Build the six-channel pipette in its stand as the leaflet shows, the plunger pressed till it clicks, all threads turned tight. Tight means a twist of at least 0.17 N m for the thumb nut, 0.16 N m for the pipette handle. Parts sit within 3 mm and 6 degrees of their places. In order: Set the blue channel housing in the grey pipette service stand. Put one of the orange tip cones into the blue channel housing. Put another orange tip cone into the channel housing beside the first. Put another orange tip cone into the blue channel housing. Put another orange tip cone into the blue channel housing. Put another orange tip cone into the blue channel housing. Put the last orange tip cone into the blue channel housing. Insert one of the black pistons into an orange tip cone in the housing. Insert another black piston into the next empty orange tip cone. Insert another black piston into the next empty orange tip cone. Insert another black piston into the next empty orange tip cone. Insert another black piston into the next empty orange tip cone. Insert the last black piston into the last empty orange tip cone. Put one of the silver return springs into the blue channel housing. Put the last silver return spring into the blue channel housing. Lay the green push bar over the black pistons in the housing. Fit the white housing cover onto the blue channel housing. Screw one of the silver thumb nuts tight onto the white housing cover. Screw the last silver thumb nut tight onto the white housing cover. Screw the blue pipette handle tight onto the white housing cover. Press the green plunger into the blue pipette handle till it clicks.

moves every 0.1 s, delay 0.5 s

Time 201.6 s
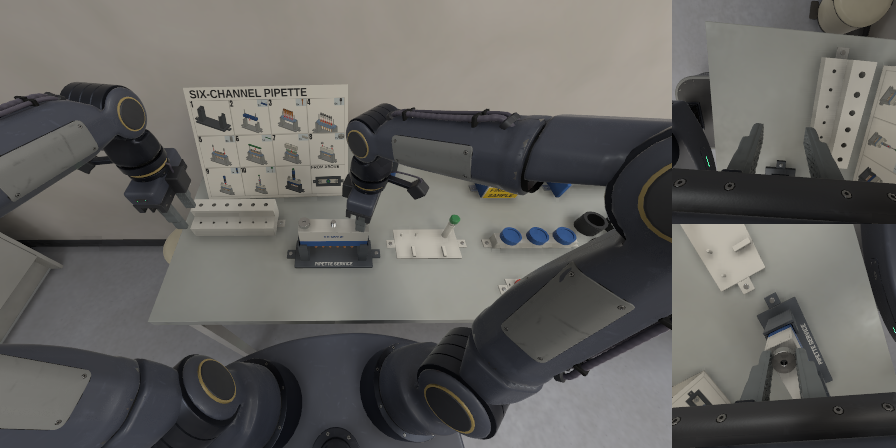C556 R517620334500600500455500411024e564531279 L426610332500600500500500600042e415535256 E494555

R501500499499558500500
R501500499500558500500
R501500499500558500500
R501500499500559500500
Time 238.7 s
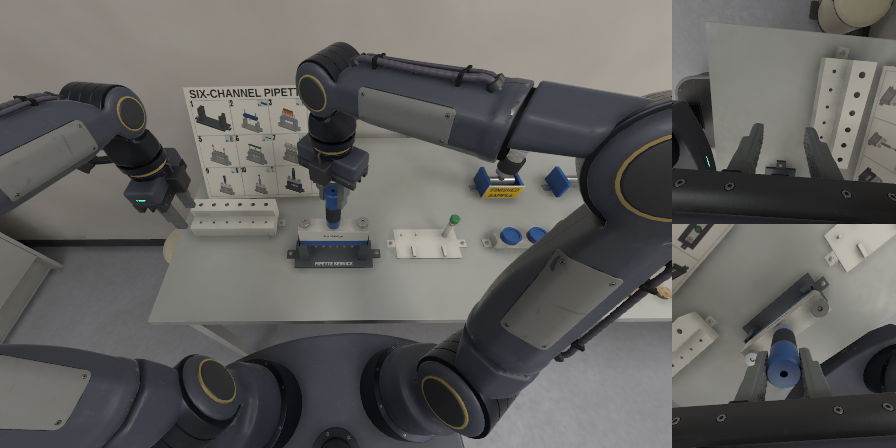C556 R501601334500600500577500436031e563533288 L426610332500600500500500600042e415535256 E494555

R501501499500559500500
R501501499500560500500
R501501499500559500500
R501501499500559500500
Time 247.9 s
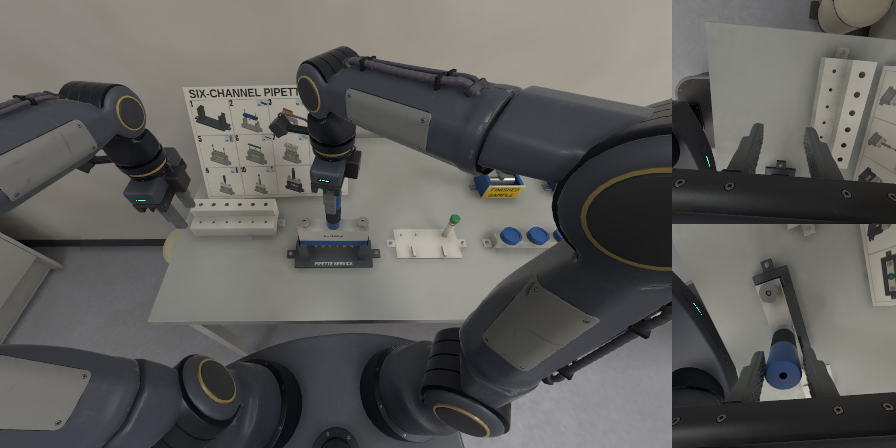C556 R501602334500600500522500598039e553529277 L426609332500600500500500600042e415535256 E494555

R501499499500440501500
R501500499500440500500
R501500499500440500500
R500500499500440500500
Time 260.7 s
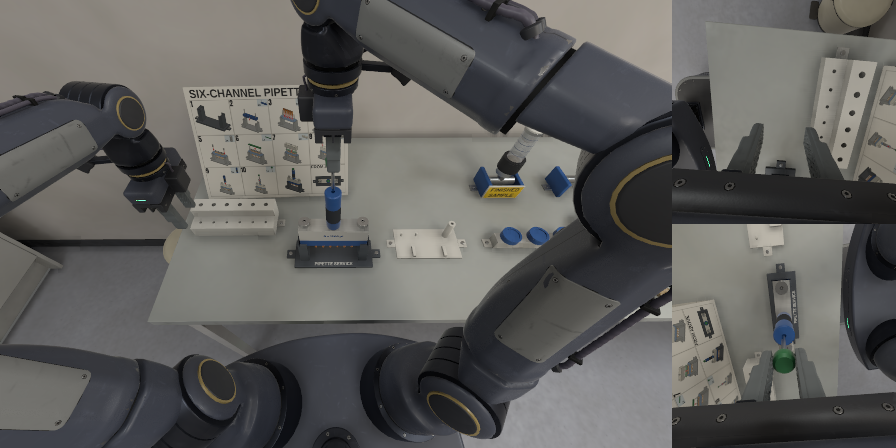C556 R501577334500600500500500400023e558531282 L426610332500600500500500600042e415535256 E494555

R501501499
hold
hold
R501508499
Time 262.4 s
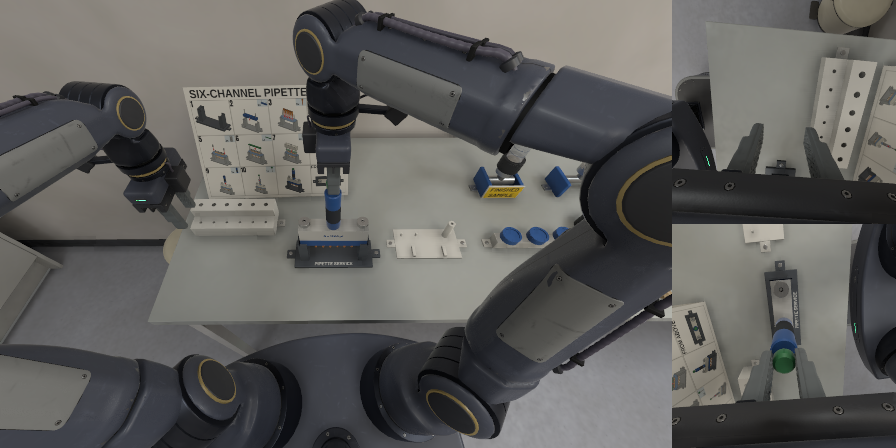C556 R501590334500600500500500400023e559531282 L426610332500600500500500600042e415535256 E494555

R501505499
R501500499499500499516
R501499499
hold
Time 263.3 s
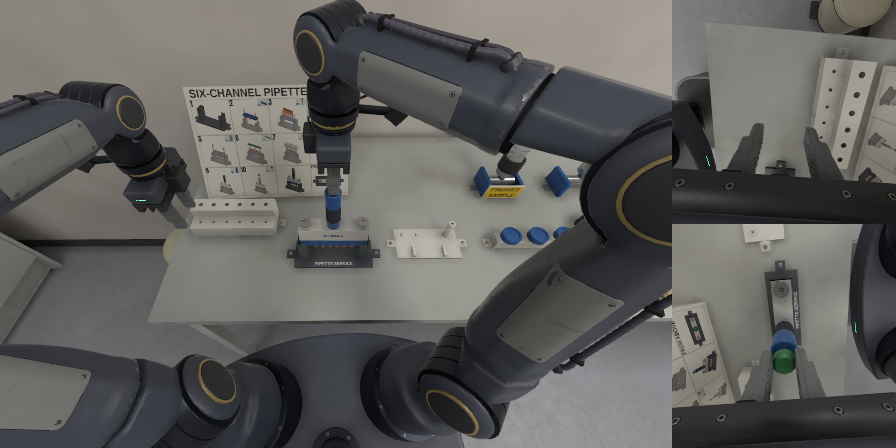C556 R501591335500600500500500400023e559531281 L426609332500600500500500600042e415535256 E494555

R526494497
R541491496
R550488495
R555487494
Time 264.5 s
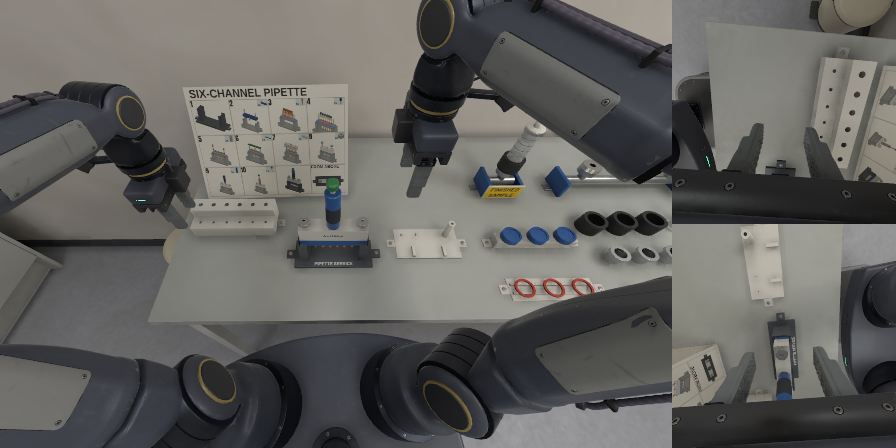C556 R537583331500600500500500400061e576532266 L426609332500600500500500600042e415535256 E494555

hold
hold
hold
hold
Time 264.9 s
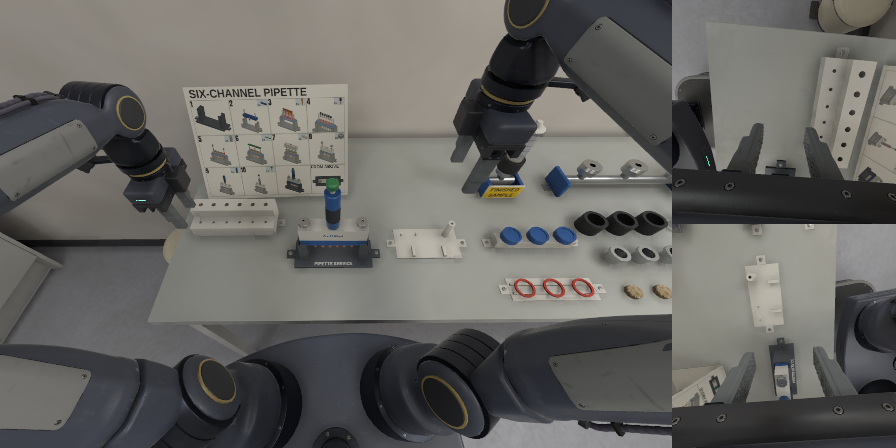C556 R556579330500600499500499400061e581533258 L426609332500600500500500600042e414535256 E494555

hold
R499500498
hold
hold
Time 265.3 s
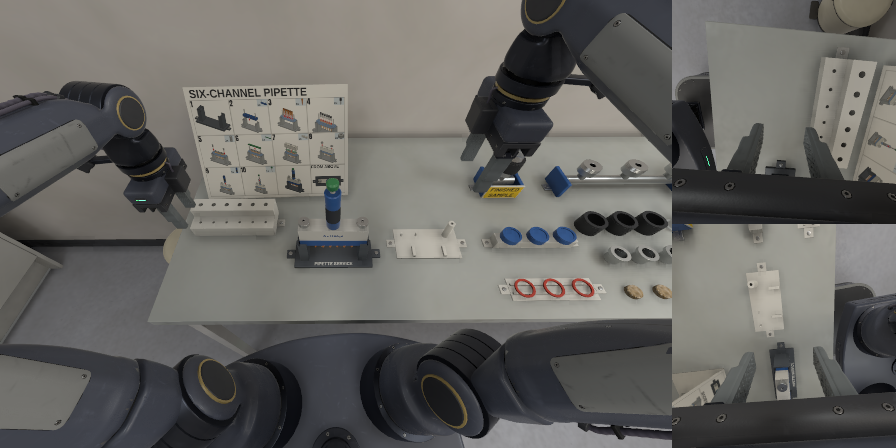C556 R559578330500600499500499400061e582533256 L426609332500600500500500600042e415535256 E494555

hold
hold
hold
hold
hold
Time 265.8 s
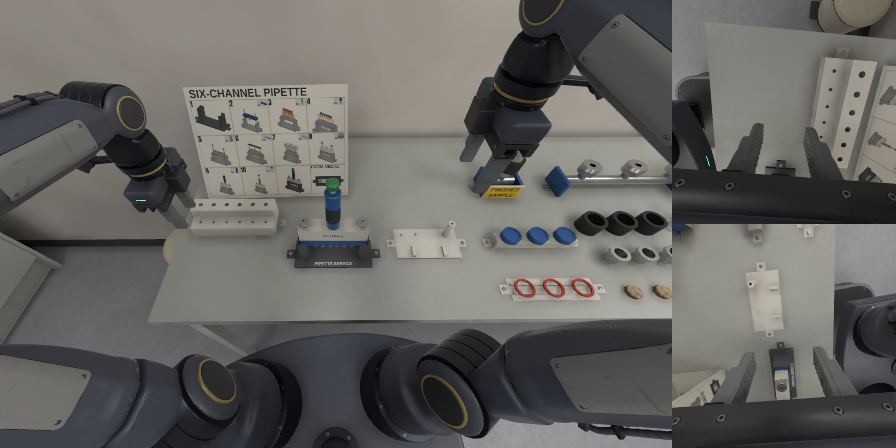C556 R558578329500600499500499400061e582533256 L426610332500600500500500600042e415535256 E494555

hold
hold
hold
hold
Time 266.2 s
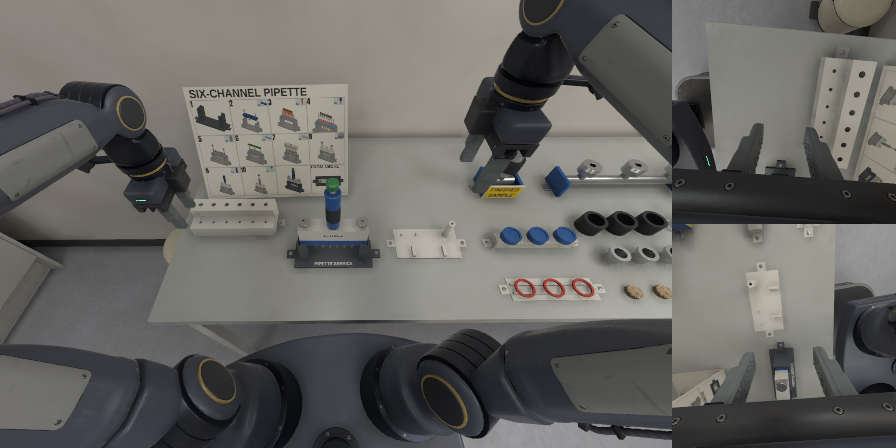C556 R558578329500600499500499400061e582533256 L426610332500600500500500600042e415535256 E494555

hold
hold
hold
hold
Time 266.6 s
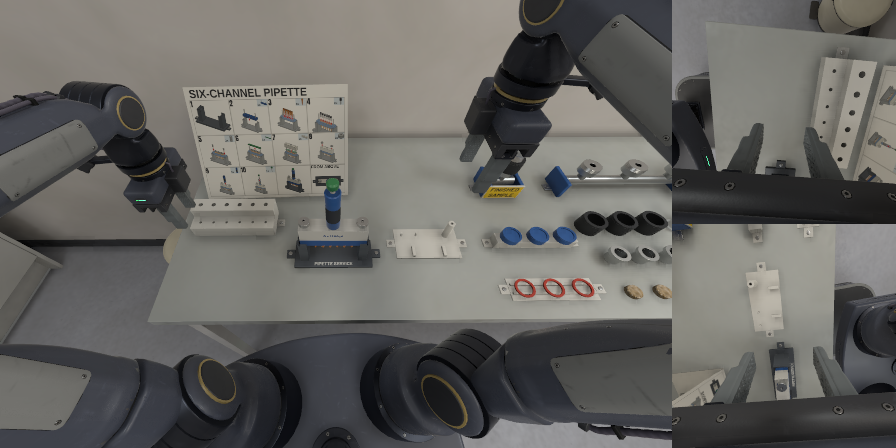C556 R558578329500600499500499400061e582533256 L426610332500600500500500600042e415535256 E494555

done
